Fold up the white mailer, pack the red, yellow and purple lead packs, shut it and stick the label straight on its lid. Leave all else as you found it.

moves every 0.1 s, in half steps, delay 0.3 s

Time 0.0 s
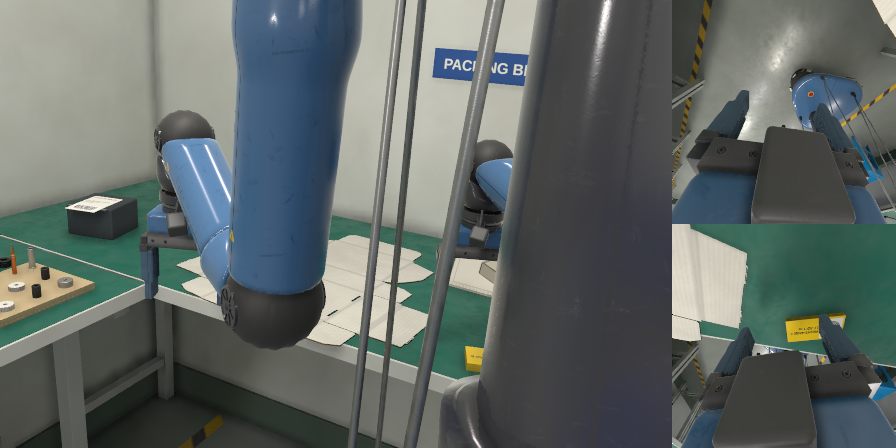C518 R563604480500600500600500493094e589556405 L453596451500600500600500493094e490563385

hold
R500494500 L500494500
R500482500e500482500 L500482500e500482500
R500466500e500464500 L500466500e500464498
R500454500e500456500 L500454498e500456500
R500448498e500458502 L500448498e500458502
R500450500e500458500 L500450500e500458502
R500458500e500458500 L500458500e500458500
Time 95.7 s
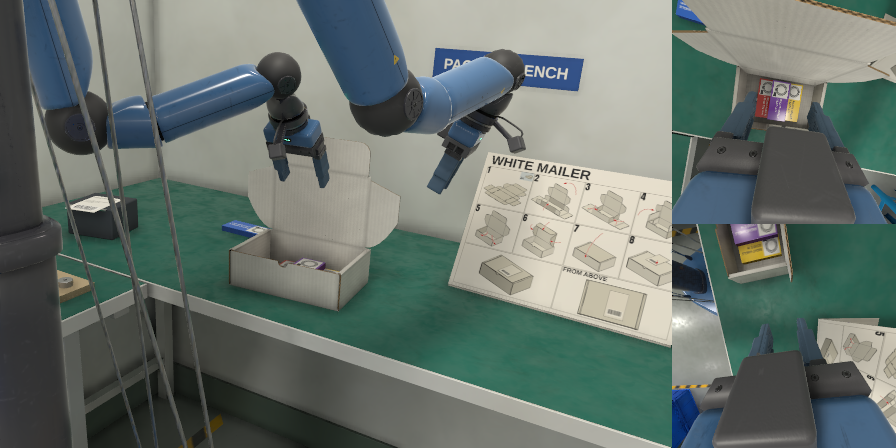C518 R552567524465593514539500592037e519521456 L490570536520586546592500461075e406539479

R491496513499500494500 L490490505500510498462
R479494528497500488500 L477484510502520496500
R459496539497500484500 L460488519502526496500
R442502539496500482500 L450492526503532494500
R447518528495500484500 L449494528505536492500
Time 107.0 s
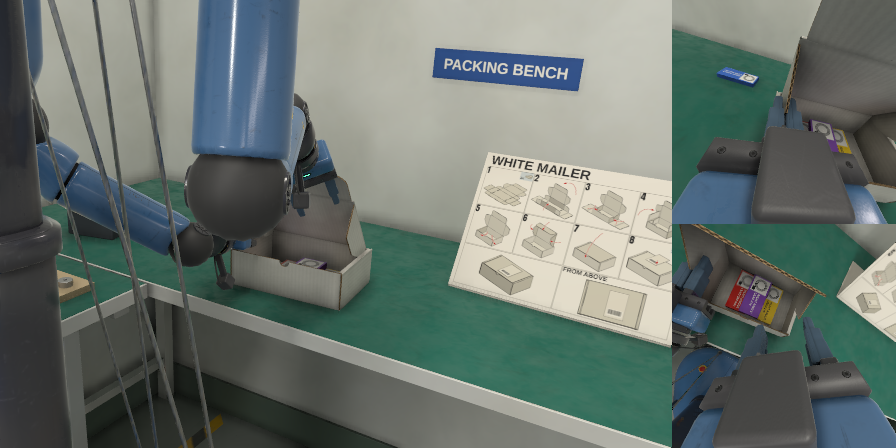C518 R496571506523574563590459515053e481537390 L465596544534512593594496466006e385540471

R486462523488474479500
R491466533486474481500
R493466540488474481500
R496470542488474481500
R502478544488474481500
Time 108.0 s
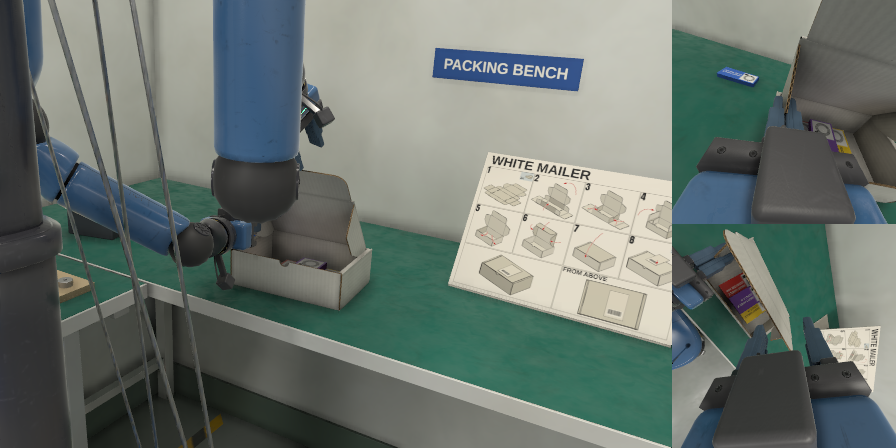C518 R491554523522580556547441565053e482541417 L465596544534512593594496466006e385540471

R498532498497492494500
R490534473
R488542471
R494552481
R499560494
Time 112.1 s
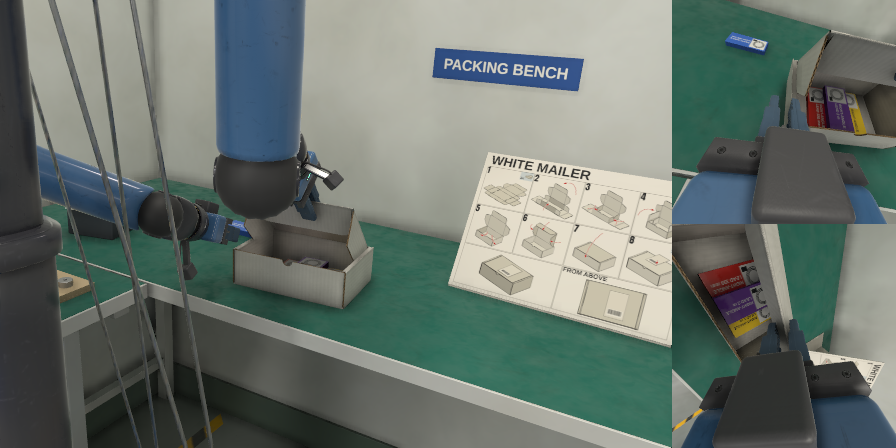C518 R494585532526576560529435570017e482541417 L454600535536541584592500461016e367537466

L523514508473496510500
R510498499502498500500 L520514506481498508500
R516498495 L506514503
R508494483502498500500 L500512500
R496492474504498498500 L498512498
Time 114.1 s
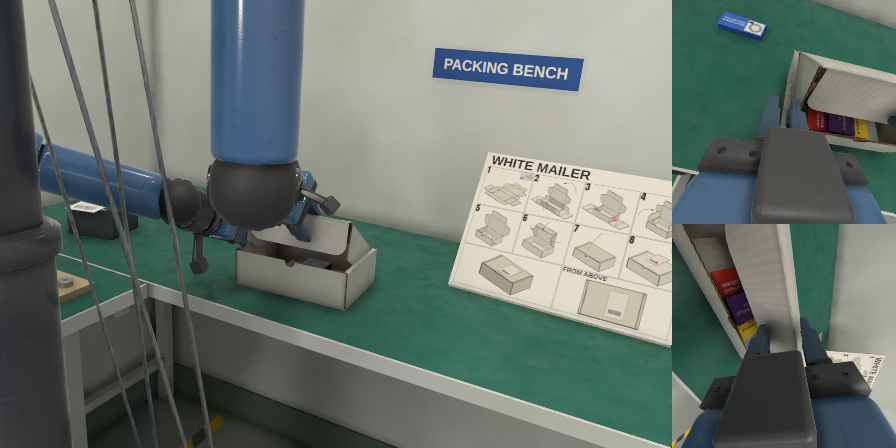C518 R493591526526569568527428563045e482540407 L459603537532552579593499463016e371538466

hold
R502500502 L496502502495504492500
L492500501491506485500
L490502501491504485500
R500500500 L494504501495502488500
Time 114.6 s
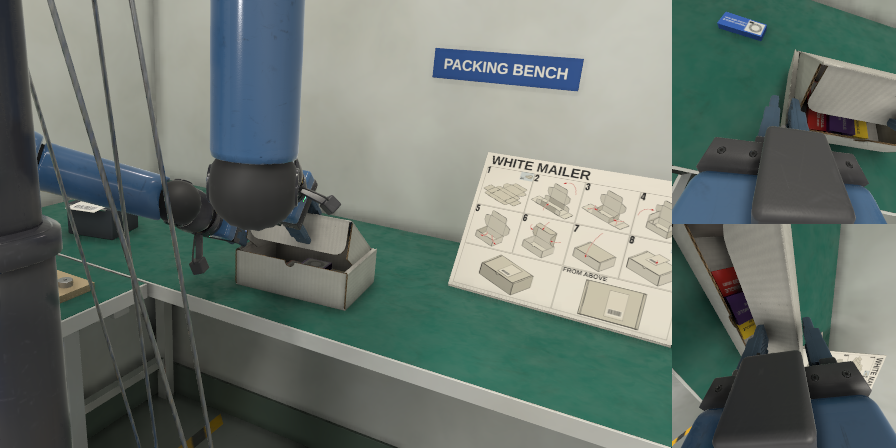C518 R494591526526569567527428564051e482540407 L458603537534553578593496462016e371538465

R500502496492502501500 L496508500497500492500
R501508490486504503500 L500508500
R499514492490502501500 L500510500
R499524492 L500512500500500502500
R499530494
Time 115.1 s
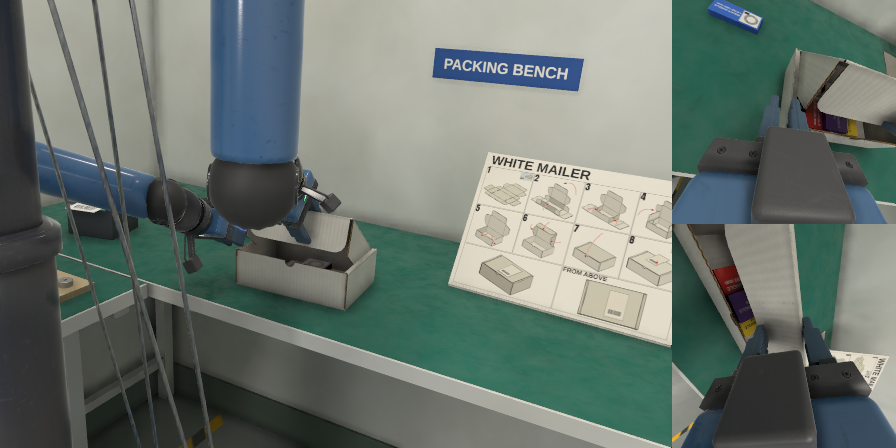C518 R494591525526573563529432567051e482540408 L457604537540553575591485461016e369537463

R499532494
R498526496
R497516494
R492510481498500502497
R489506469498500502509
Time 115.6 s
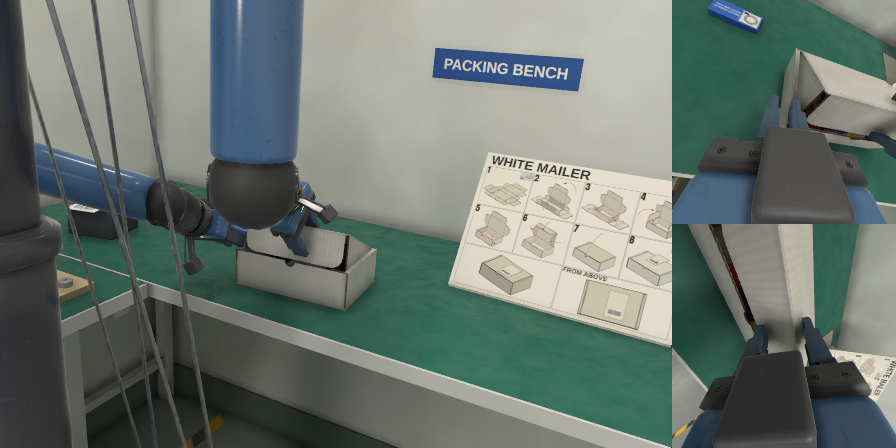C518 R493597522526574562528432568051e482540408 L457604537541552575591485461016e369537463

R492502475500500500500
hold
R500502500
L498512502
hold
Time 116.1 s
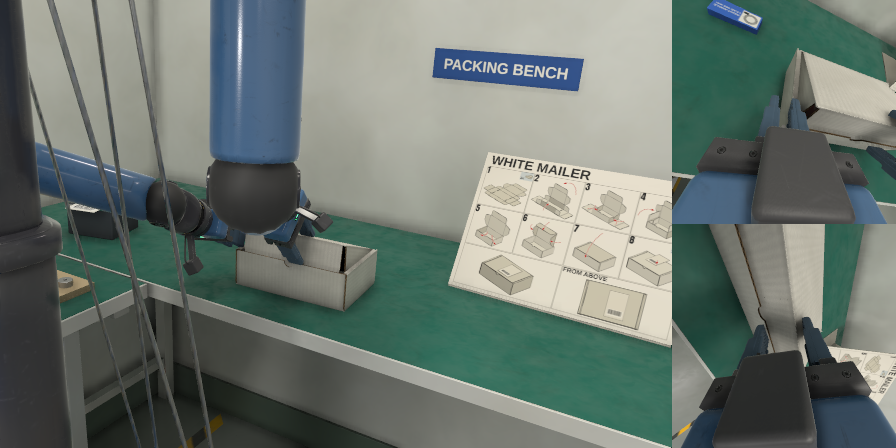C518 R491598518526574562529433568051e483540403 L457604537541552575591485461016e369537463

hold
R500512498498502500500
R501524494498504500500
R500532496
R502534500
R502532502
R502530502
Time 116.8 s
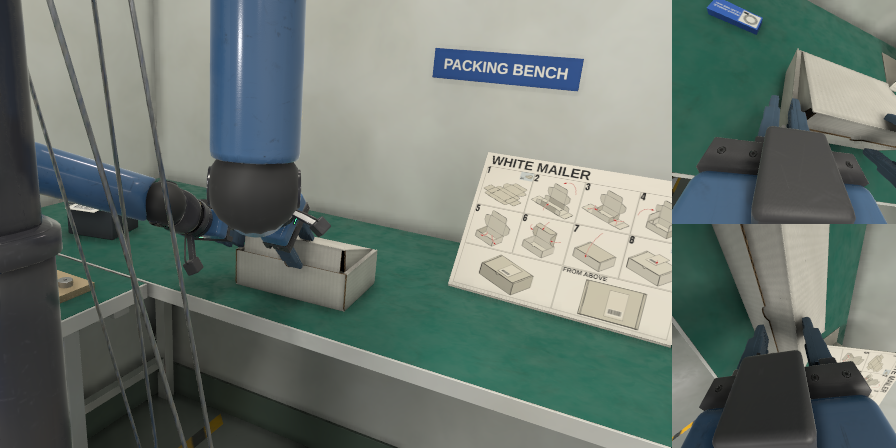C518 R491602517528574561530433568051e483540404 L457604537541552575591485461016e369537463

R500524502
R500518502
R500514502
R502512502
hold
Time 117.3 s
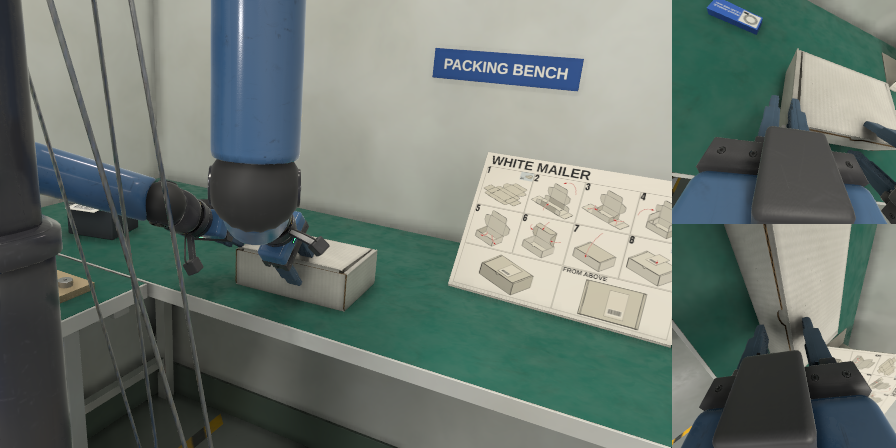C518 R491609516528574561530433568051e483540405 L457604537541552575591485461016e369537463

hold
R498490500 L498498502500502504529
R496472500 L498482502498504502500
R494444495 L490462497496504496500
R493428489500500502500 L480452496495502490500
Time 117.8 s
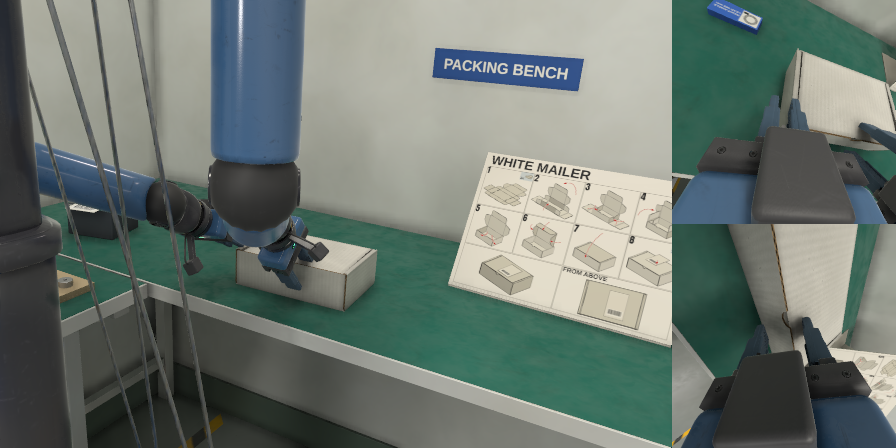C518 R491611516528574561530433568050e483540405 L457604537541552575591485461016e368537462

R498436500494500505500 L477464514505502492500
R505452516485500513500 L478482540516506499500
R511454539478498518500 L475500560523510508500
R515452556472496522500 L466512573527514512500
R517450562470496523500 L457518575527516516500
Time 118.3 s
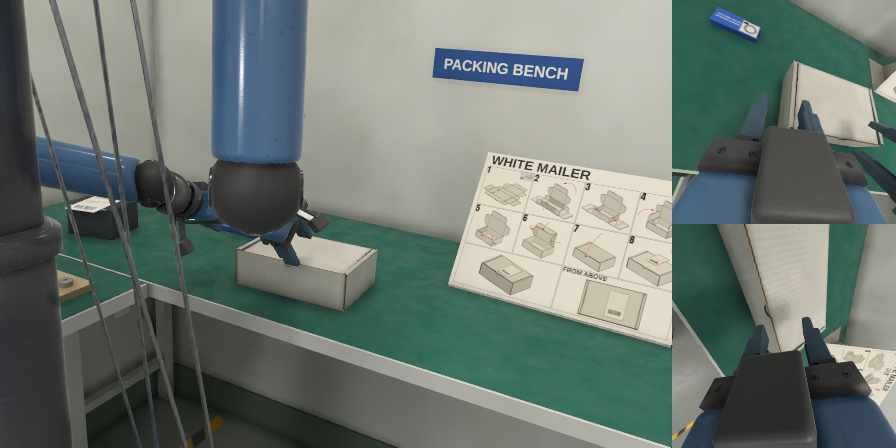C518 R490596516525577558532437570050e482540404 L453595539546549574589482457045e365535455

R517446560470496525500 L452518570527514518500
R517444556472496524500 L444514567527514518500
R515442554472496524500 L436512563527516518500
R514442551470496523500 L431512556527516518500
R514442551470496523500 L427508554527514518500
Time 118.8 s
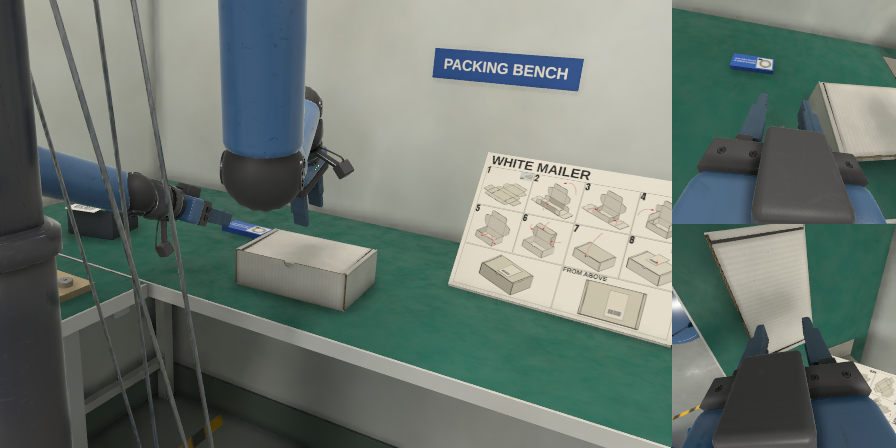C518 R494582531504593536540465585050e484539434 L442599559550537578583507444045e381537452

R512450545476498520500 L424502548525514518500
R511460535483498515500 L422496541525516518500
R507478517489498507500 L421490533524516520500
R500490504 L420486525524516520500
R498498498 L420484517523518518500
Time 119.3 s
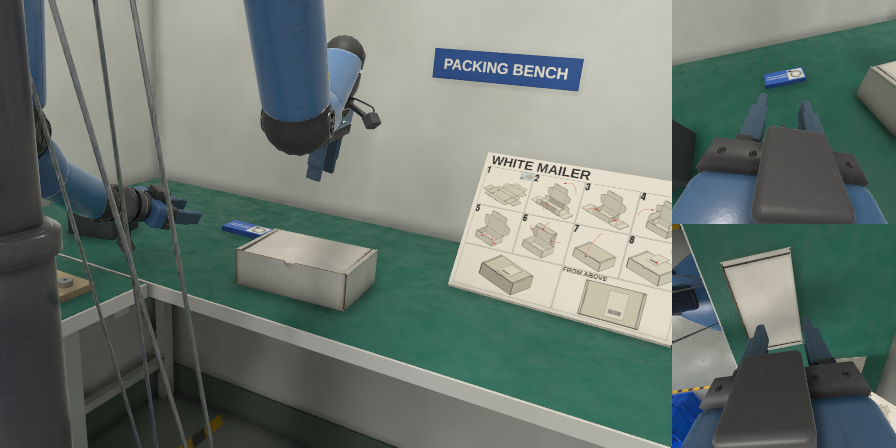C518 R497567544483598512541496591050e492526463 L422601573557527578569535437045e392540463

L421482513522520520500
L423484509520520520500
L421484507518520520500
L419484503518522520500
L418482501518524520500
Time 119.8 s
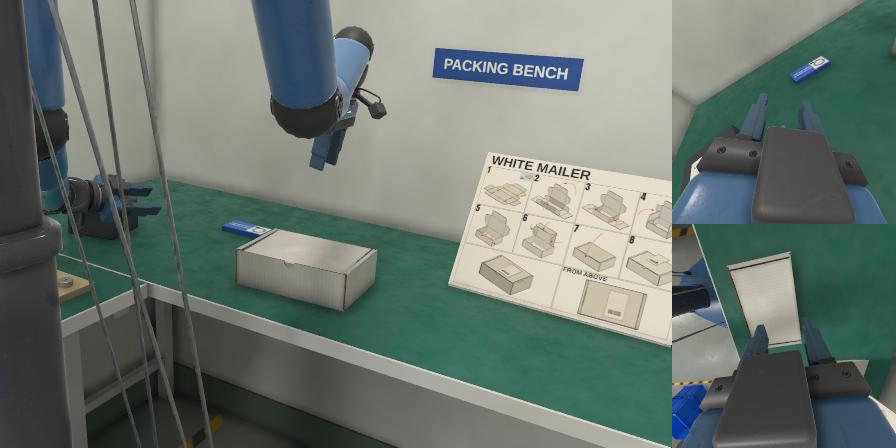C518 R498565545481598509541500591050e492525464 L399597579566521572549561438045e389541478

L416478497516526519500
L412476494515528517500
L412470494513530517500
L412462496511530517500
L416456497511530515500
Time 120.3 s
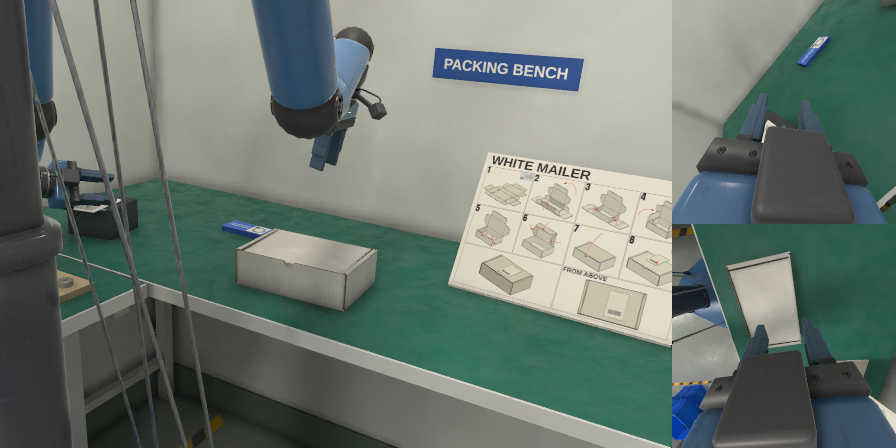C518 R498565546481598509541500591050e492525464 L376592578577523560522578442045e374537493

L422450497511530515500
L440452499509526515500
L462462501509518513500
L482480500505510506500
hold
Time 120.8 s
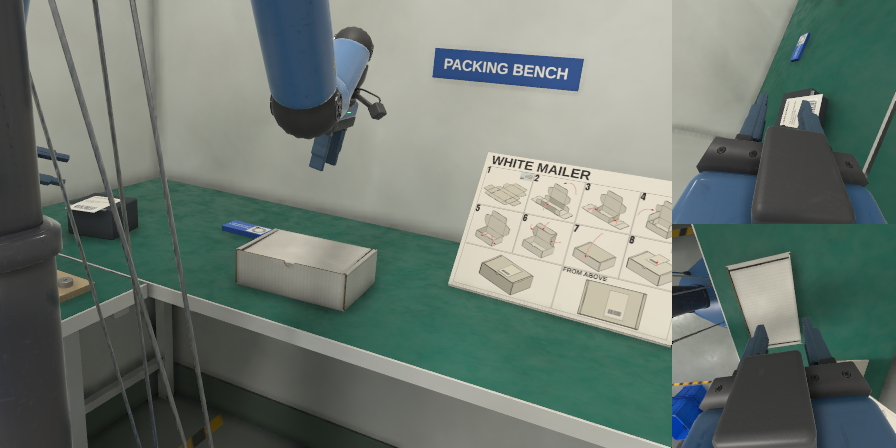C518 R498565546482598509541500591050e492525464 L352581576587530540494586449045e354526506

hold
hold
hold
hold
hold
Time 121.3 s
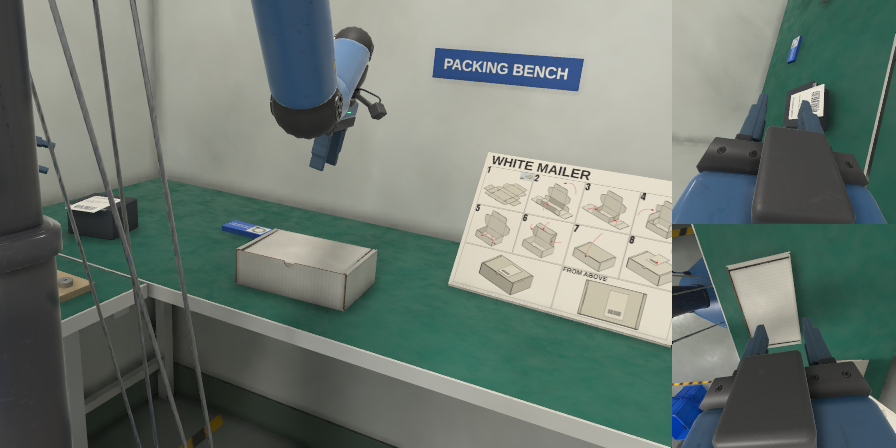C518 R498565546482598509541500591050e492525464 L349577576588532535487587452045e351524508

L502500500
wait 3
R500504500 L500504500
R500516500e500516500 L500516500e498512502
R500532498e500532500 L500532500e500532502
R500544498e500542498 L500546500e498538504
R500548500e500542498 L498550502e494534505
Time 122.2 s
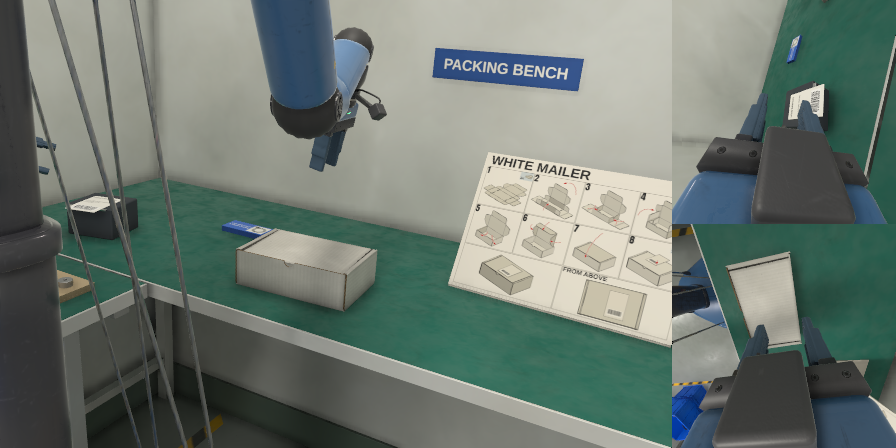C518 R498567546482598509541499591050e492526464 L349579576588532535487587452045e351525508

R500546500e500542500 L498546502e496538504
R500542500e500542500 L500540500e500542500
R500536500e500540500 L500536498e504544496
R500526500e502538502 L500526498e509548493
hold
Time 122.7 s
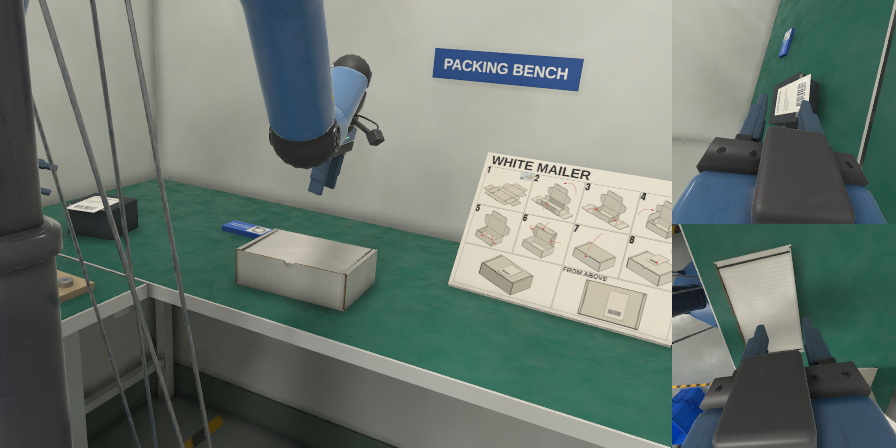C518 R498580546482598509541500591050e492538464 L349592577588532535487587452045e350535509

hold
hold
hold
hold
L504518500
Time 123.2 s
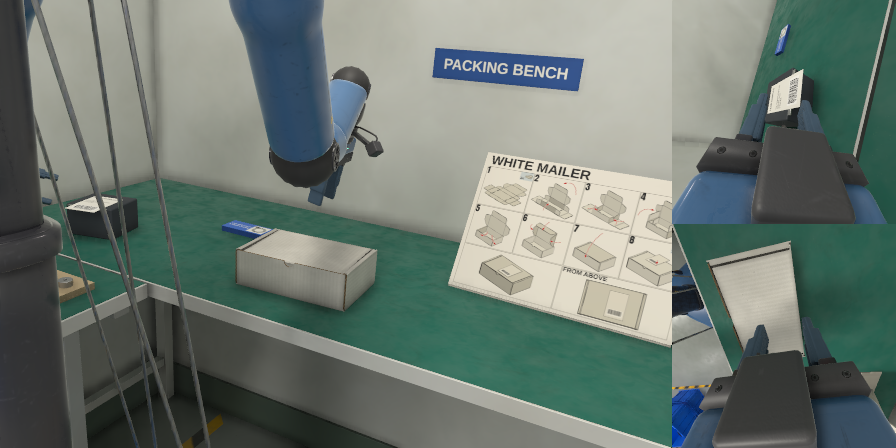C518 R498583546482598509541500591050e492543464 L349595576588532535487587452045e351541508

L510534503
L517530508
L525520510
L529510513
L529502513
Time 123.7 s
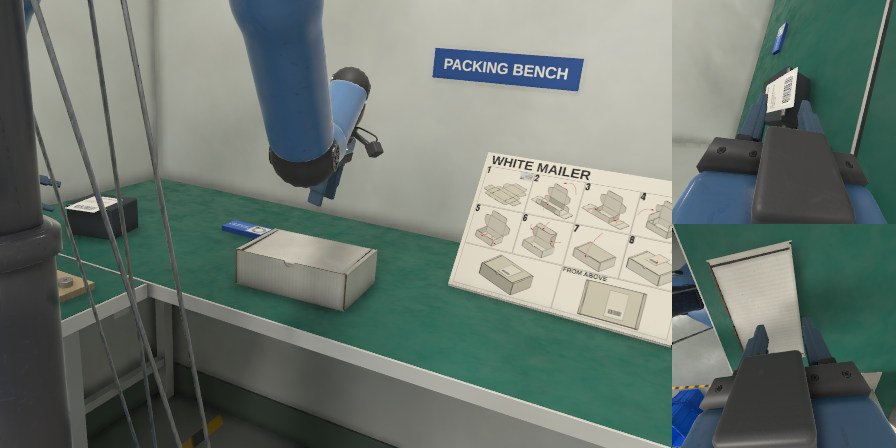C518 R498583546482598509541500591050e492543464 L351600577588532535488587452045e349539511

L521498510
L514500505
hold
hold
L500500500
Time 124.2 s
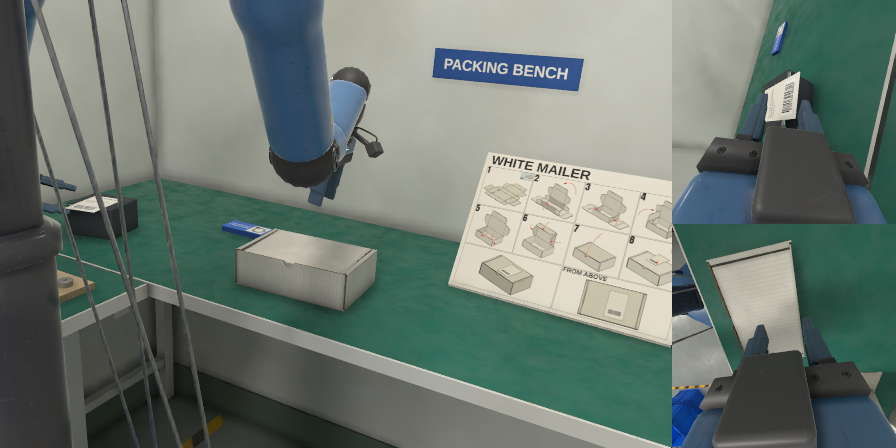C518 R498583546482598509541500591050e492543464 L357601580588532535487587452045e354541511

hold
R500500498500500502460 L500500500500500500460
R500500498500500502460 L500500500500500500460
R500500500500500500460 L500498500500500500460
R500500500500500500460
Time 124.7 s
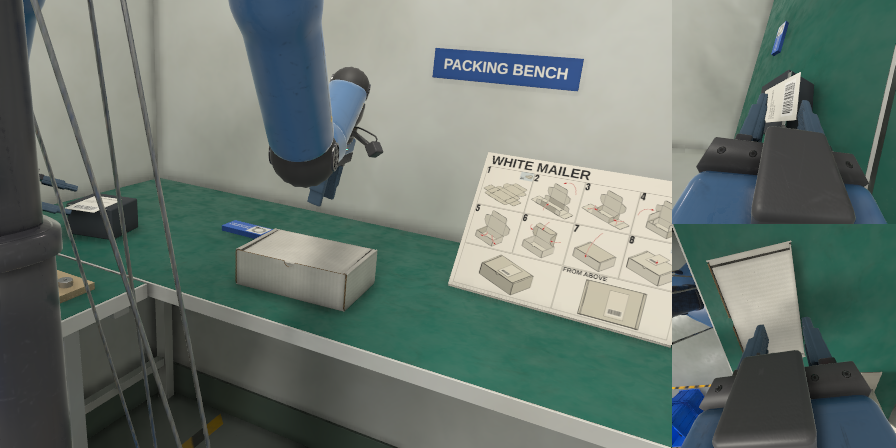C518 R498583546481598509541500591050e492543464 L357602580588532535487587452045e354541511

R500498500500500500471 L500500498500500500465
hold
hold
hold
hold
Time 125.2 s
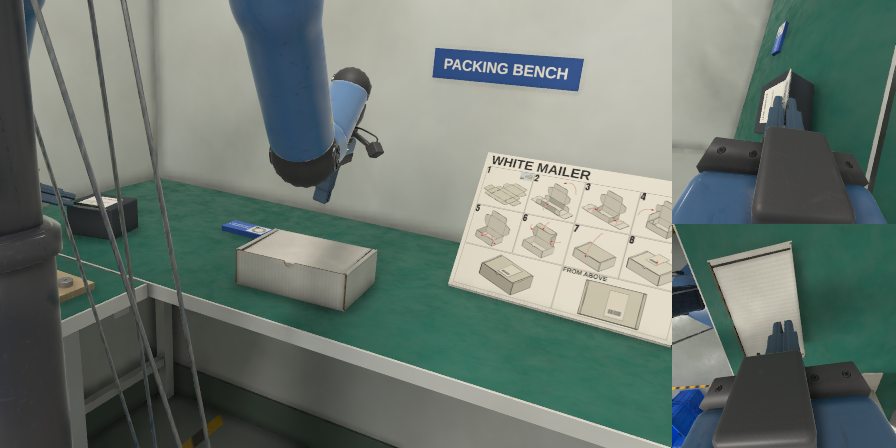C518 R498583546481598508541500591000e492543464 L357602580588532535487587452001e354542511

hold
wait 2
L500498500
L498492500
L494480497
L488456495
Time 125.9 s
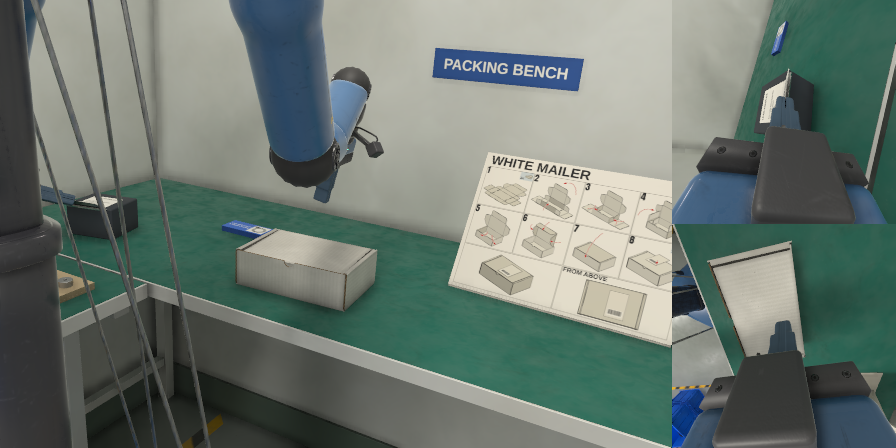C518 R498583546481598508541500591000e492543464 L357602580588532535487587452000e354542511

L485434491
L497432494502500498500
L516438497506502497500
L550448500512504497500
L580460501514504495500
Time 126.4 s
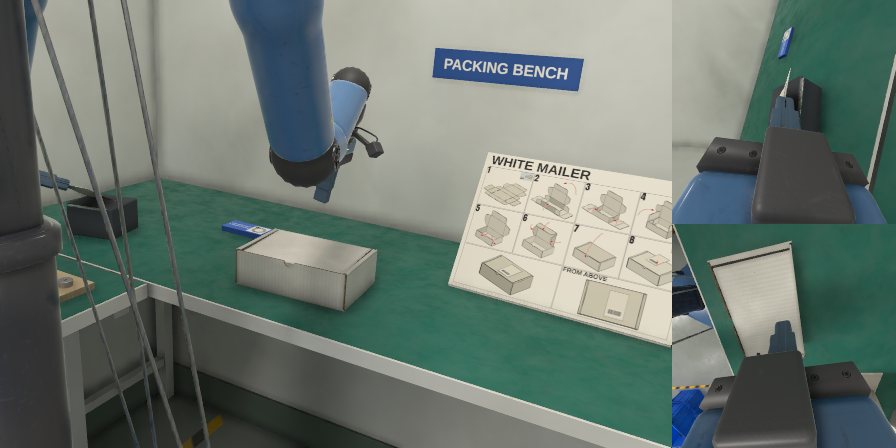C518 R498583546481598508541500591000e492543464 L355589579588532536488587452000e359546505

L599476496514504495500
L603492493514504495500
L603502491512504495500
L599510489512502495500
L600516483512502495500
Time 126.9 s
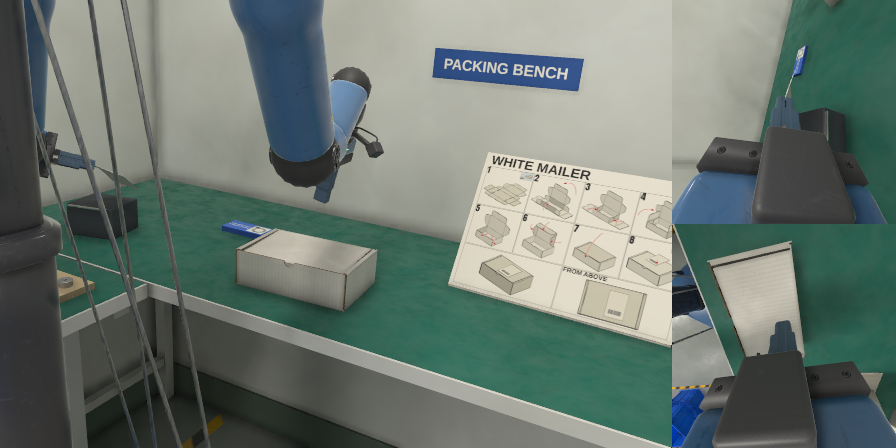C518 R498583546481598508541500591000e492543464 L377580579590526536488592464000e373554496

L598518480512504497500
L596518476510504497500
L597518472510504497500
L595516468508502497500
L593512464508502497500
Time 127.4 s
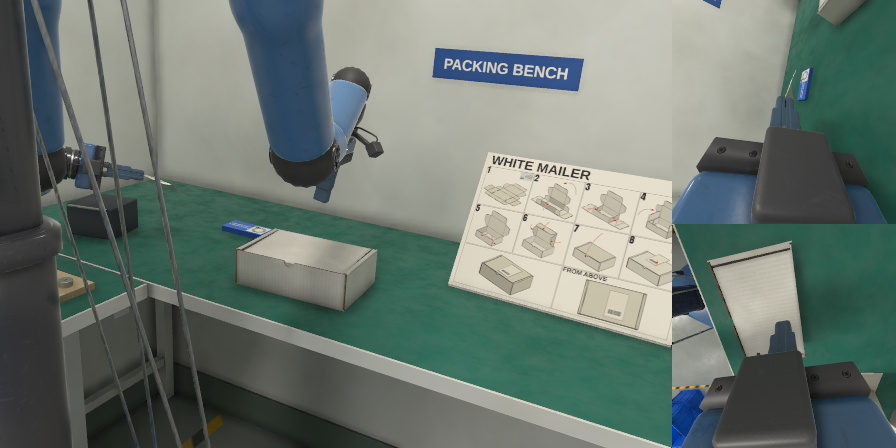C518 R498583546481598508541500591000e492543464 L404584574592519535490596474000e386558484

L592508458506504499500
L592502456506504499500
L592498454506504499500
L591496452504504498500
L589498449
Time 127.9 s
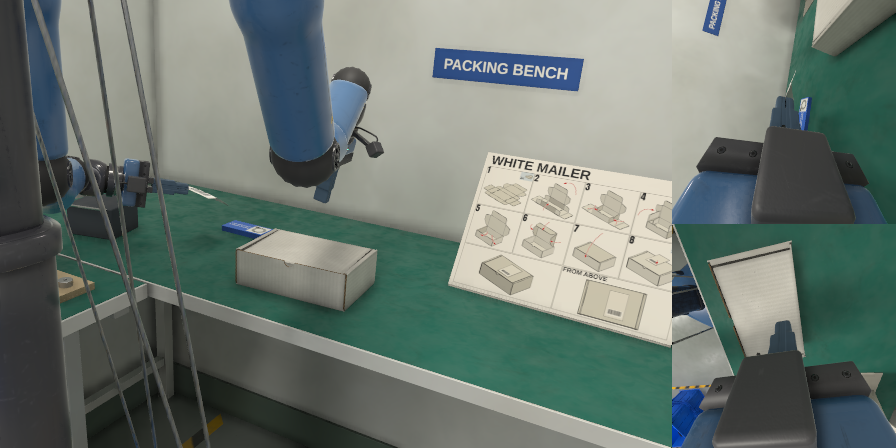C518 R498583546481598508541500591000e492543464 L431587564593515533491598481000e392558469

L587502447502502498500
L583504443502504498500
L581504441502504498500
L580506437500504498500
L578508432500504498500
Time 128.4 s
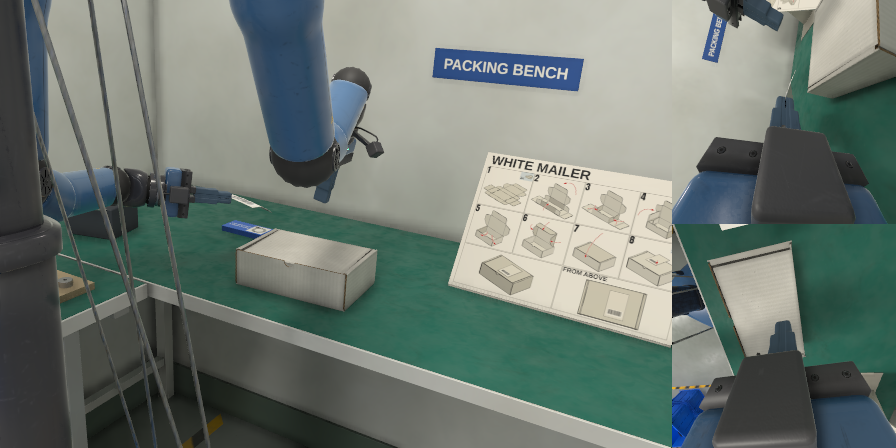C518 R498583546481598508541500591000e492543464 L455587550594513531492598484000e389557456

L576508430500504498500
L572508432498504500500
L559508441498504500500
L544508452
L525508472
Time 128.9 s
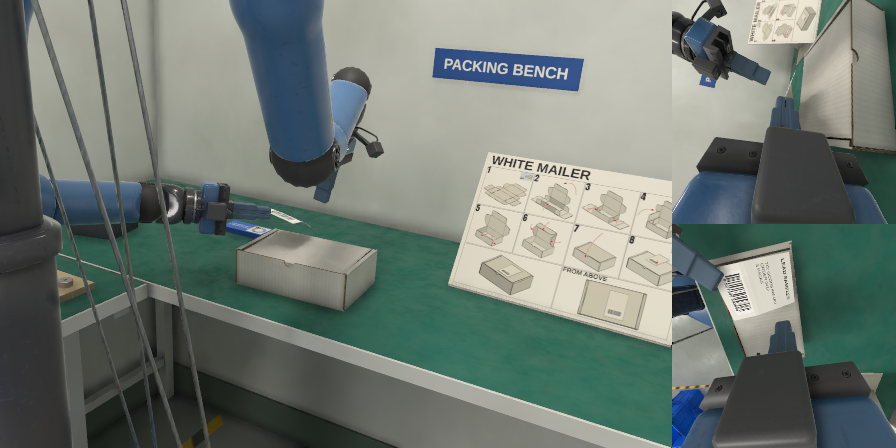C518 R498583546481598508541500591000e492543464 L477588532595512528493599484000e378555454

hold
hold
hold
hold
hold
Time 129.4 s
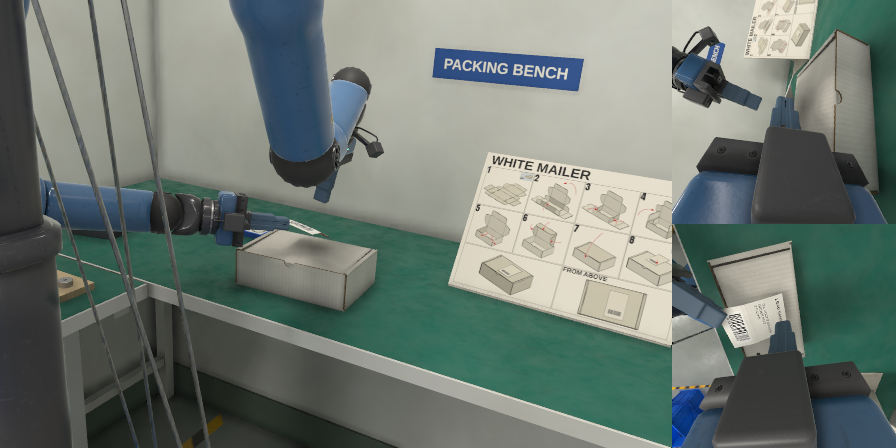C518 R498583546481598508541500591000e492543464 L483589526596511527493598484000e375555456

R500500498
hold
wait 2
R500514500 L500506500
R498530498500502500500 L500516500500502500500
R498536496 L502528500496502500500
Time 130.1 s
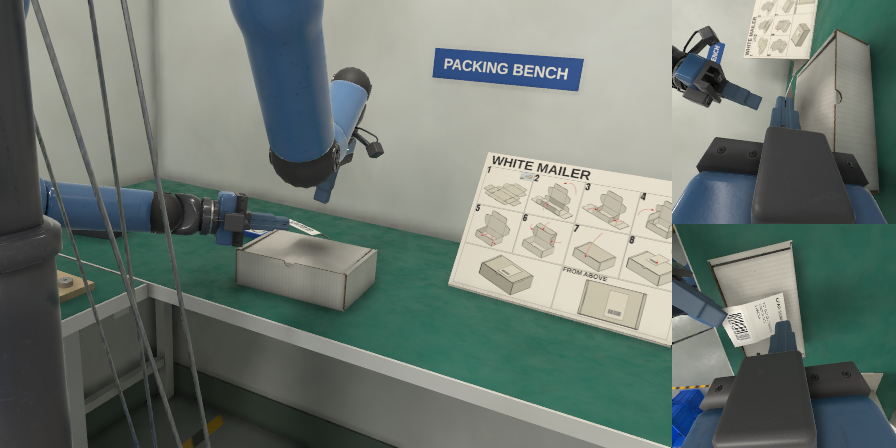C518 R498583545481598508541500591000e492543464 L483590526596512527493598484000e375555456

R498534496 L502534502492500501500
R497540494 L500534500490500505500
R495546490 L500532500485500509500
R495546490 L500524500477500512500
R495542490 L502516502471500514500
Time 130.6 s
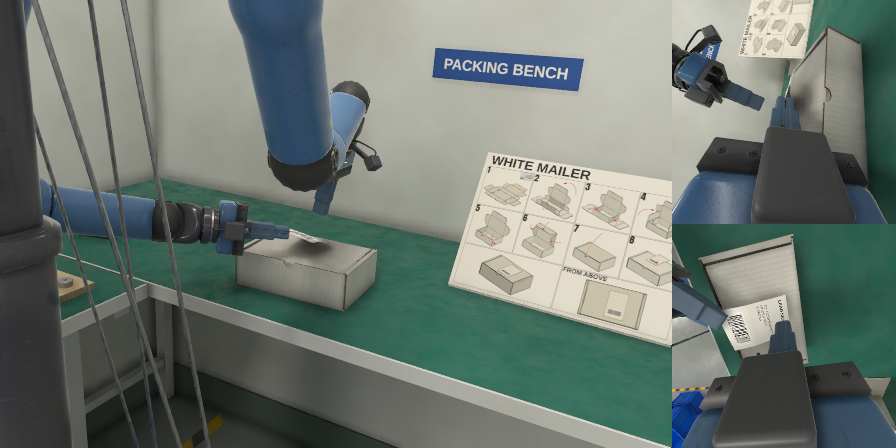C518 R497591545481598509541500591000e492544462 L483596526596513525492598480000e377556458

R497534494 L502510502471500514500
R498528496 L502506504475500512500
R500520500 L500504502485500507500
R500512500
R500506500
